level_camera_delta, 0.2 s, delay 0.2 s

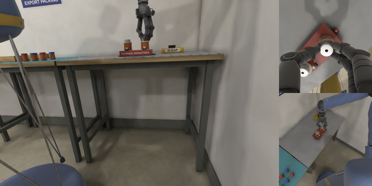R 34 -62 915, 0 100 0, 53 0 -85, 26, tips 0 -24 176, 15 24 178, -15 25 178. Base. Camera 845, -2 31 95, 100 5 0

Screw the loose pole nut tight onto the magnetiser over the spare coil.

R502499500500593500485t500520492i500485495m500483495 B500500500
